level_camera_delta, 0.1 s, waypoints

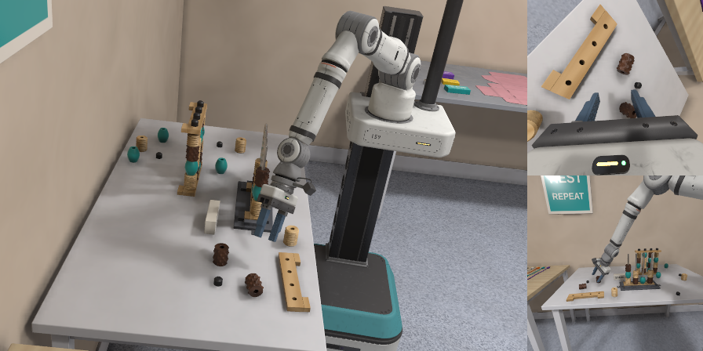R 108 817 1256, -22 83 -51, -62 -52 -59, 57. Base. Camera 916, 6 46 89, 99 -12 0

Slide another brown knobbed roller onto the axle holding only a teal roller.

R496508477486514472500 B500500500
